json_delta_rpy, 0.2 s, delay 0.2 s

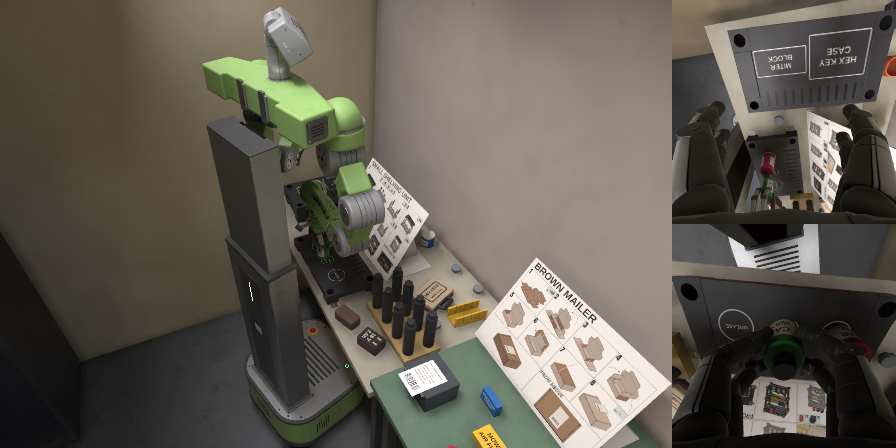R 161 31 848, 6 -5 -100, 17 98 -4, 22, tips 19 -18 146, 18 20 146, -18 19 146, -18 -19 146. L 384 371 1000, 0 0 -100, 91 -43 0, 126, tips 18 74 147, 18 -74 147, -18 -74 147, -18 74 147. Base. Camera -624 -1076 2022, 48 62 -62, 78 -63 -3

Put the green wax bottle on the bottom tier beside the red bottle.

{"right": {"position": {"x": 4.3, "y": -0.9, "z": -8.1}, "rotation": {"roll": 0.4, "pitch": -0.2, "yaw": -8.1}, "grip": 0.06, "middle": {"middle_x": 0.0, "middle_y": 0.0, "middle_z": 1.0}}}
